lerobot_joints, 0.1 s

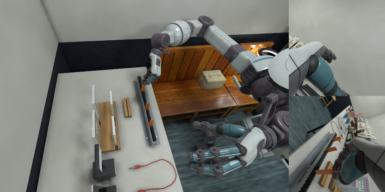R joints 136 69 -91 111 118 -51 -76, 736 -240 161, 53 12 -84, -17 98 3, 0, tips 21 47 153, 29 65 154, 6 65 154. L joints 10 116 58 143 38 -85 150, 648 241 461, 89 -29 -36, -43 -81 -41, 119, tips 21 14 152, 30 -130 154, 6 -130 154. Torso joints 269. Base. Camera 831 381 848, -10 -59 -80, -100 6 8
{"right_j1.pos": 135.7, "right_j2.pos": 68.8, "right_j3.pos": -91.0, "right_j4.pos": 110.5, "right_j5.pos": 118.0, "right_j6.pos": -50.9, "right_j7.pos": -75.8, "right_grip.pos": 0, "right_thumb_x.pos": 21.4, "right_thumb_y.pos": 46.9, "right_thumb_z.pos": 152.7, "right_index_x.pos": 29.3, "right_index_y.pos": 65.5, "right_index_z.pos": 154.5, "right_middle_x.pos": 5.5, "right_middle_y.pos": 65.2, "right_middle_z.pos": 154.4, "left_j1.pos": 10.3, "left_j2.pos": 115.7, "left_j3.pos": 57.5, "left_j4.pos": 143.3, "left_j5.pos": 38.3, "left_j6.pos": -85.1, "left_j7.pos": 149.5, "left_grip.pos": 100, "left_thumb_x.pos": 21.4, "left_thumb_y.pos": 13.5, "left_thumb_z.pos": 151.9, "left_index_x.pos": 29.9, "left_index_y.pos": -129.6, "left_index_z.pos": 153.6, "left_middle_x.pos": 5.8, "left_middle_y.pos": -130.1, "left_middle_z.pos": 154.5, "t1.pos": 268.5, "forward.pos": 0.0, "left.pos": 0.0, "turn_left.pos": 0.0}

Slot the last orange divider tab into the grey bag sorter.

{"right_j1.pos": 135.4, "right_j2.pos": 68.8, "right_j3.pos": -91.0, "right_j4.pos": 110.6, "right_j5.pos": 117.9, "right_j6.pos": -50.6, "right_j7.pos": -76.3, "right_grip.pos": 0, "right_thumb_x.pos": 22.6, "right_thumb_y.pos": 58.9, "right_thumb_z.pos": 148.8, "right_index_x.pos": 29.4, "right_index_y.pos": 57.6, "right_index_z.pos": 151.4, "right_middle_x.pos": 6.0, "right_middle_y.pos": 61.3, "right_middle_z.pos": 152.3, "left_j1.pos": 10.3, "left_j2.pos": 115.7, "left_j3.pos": 57.5, "left_j4.pos": 143.3, "left_j5.pos": 38.3, "left_j6.pos": -85.1, "left_j7.pos": 149.5, "left_grip.pos": 100, "left_thumb_x.pos": 21.4, "left_thumb_y.pos": 13.5, "left_thumb_z.pos": 151.9, "left_index_x.pos": 29.9, "left_index_y.pos": -129.5, "left_index_z.pos": 153.6, "left_middle_x.pos": 5.8, "left_middle_y.pos": -130.0, "left_middle_z.pos": 154.5, "t1.pos": 268.5, "forward.pos": 0.0, "left.pos": 0.0, "turn_left.pos": 0.0}
